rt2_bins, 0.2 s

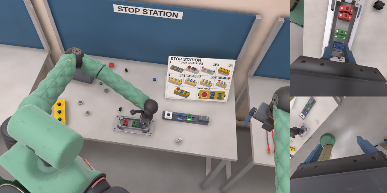R 605 -533 650, 0 0 -100, 0 -100 0, 110. L 613 26 52, -12 22 -97, 88 47 0, 35. Base. Camera 1 -429 1525, 45 31 -84, 59 -80 2

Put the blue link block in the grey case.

0 128 128 128 128 128 128 0 127 129 123 128 128 128 198 128 128 128
